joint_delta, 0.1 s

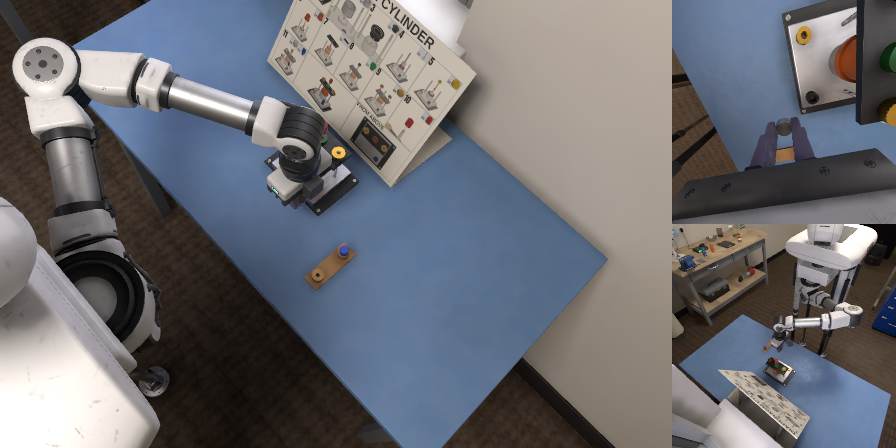R joints -70 105 88 128 77 82 32, 614 26 94, 0 -1 -100, 100 -1 0, 20. Torso joints 632. Base. Camera 304 -289 1021, 32 23 -92, 72 -69 8

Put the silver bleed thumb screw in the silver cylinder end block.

R466493503442502516591492 B500500500
